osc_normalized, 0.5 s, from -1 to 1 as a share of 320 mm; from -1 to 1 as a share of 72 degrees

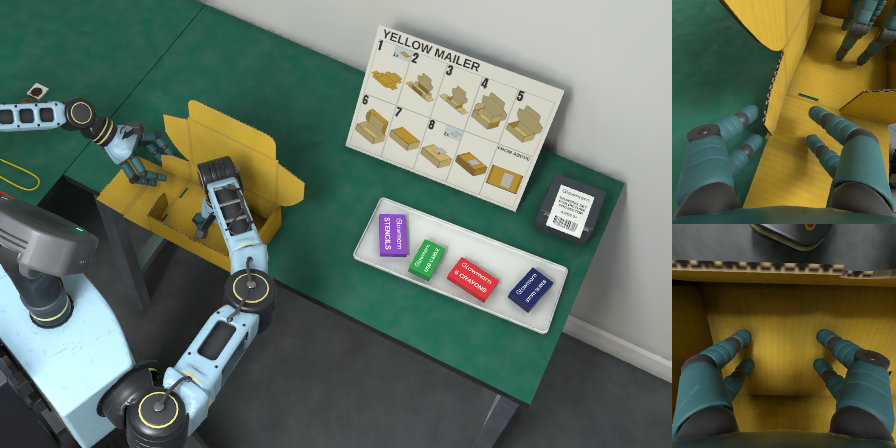R 466 121 17, 0 0 -100, -35 94 0, 67, tips 19 -42 131, 19 42 131, -19 42 131, -19 -43 131. L 458 340 36, 46 -58 -67, -78 -62 1, 50, tips 18 33 131, 19 -33 131, -19 -33 131, -19 33 131. Base. Camera -66 -714 1692, 37 35 -86, 74 -68 4

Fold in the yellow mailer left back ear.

[-0.001, 0.000, 0.001, 0.000, 0.000, 0.000, -0.29, 0.000, 0.000, 0.000, 0.000, 0.003, 0.000, 0.000, 0.000, 0.003, 0.000, 0.005, 0.001, -0.010, -0.010, 0.002, -0.008, 0.001, 0.000, 0.10, 0.000, 0.000, 0.000, 0.000, 0.000, 0.000, 0.000, 0.000, 0.000, 0.000, 0.000, 0.000, 0.000, 0.000, 0.000]
